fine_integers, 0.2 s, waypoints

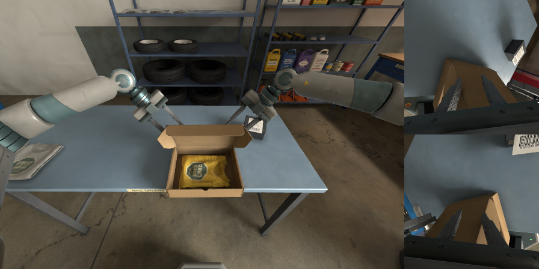R 616 -128 174, -1 57 -82, -46 -73 -51, 54. L 613 111 174, 1 -57 -82, 48 -72 50, 55. Base. Head 0 42. Camera 140 0 580, 74 0 -67, 0 -100 0
61569,-12835,17432,-24750,5948,1976,5440,61346,11143,17409,24631,6348,-1919,5465,0,0,0,12,7334

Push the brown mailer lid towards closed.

61185,-12844,17131,-24729,5950,1978,5442,60997,11070,17104,24615,6347,-1928,5467,3,10,-4,16,7336
